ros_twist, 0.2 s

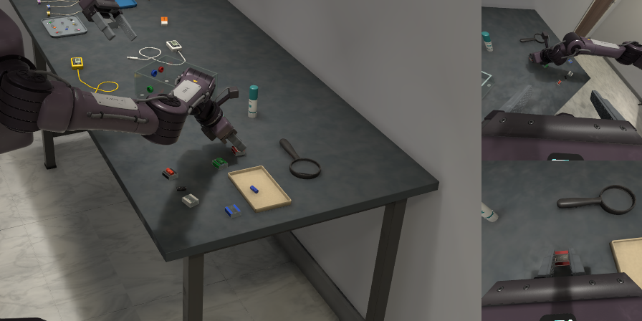R 710 -68 28, 62 -14 -77, -21 -98 0, 23. L 485 158 308, 20 -78 -60, -77 -50 39, 110. Camera -399 -1550 1172, 51 67 -54, 81 -58 4

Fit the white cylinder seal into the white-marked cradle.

right_twist: {linear: {x: -0.007, y: -0.003, z: 0.052}, angular: {x: -0.01, y: 0.01, z: 0.02}}
right_gripper: {position: 0.018}
left_twist: {linear: {x: 0.000, y: 0.000, z: 0.000}, angular: {x: 0.00, y: 0.00, z: 0.00}}
left_gripper: {position: 0.110}
